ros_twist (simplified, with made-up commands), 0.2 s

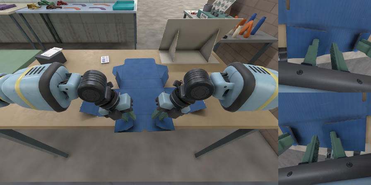R 425 -79 856, 0 43 -90, 3 -90 -43, 25. L 421 39 857, 1 -43 -90, 2 -90 43, 26. Base. Head 0 49. Camera 209 0 1258, 66 0 -75, 0 -100 0

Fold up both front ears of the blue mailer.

right_twist: {linear: {x: 0.003, y: -0.016, z: 0.028}, angular: {x: -0.12, y: -0.22, z: 0.00}}
right_gripper: {position: 0.026}
left_twist: {linear: {x: 0.002, y: 0.012, z: 0.033}, angular: {x: 0.11, y: 0.00, z: 0.02}}
left_gripper: {position: 0.026}
cmd_vel: {linear: {x: 0.000, y: 0.000}, angular: {z: 0.00}}
head: {pan: 0.00, tilt: 0.00}
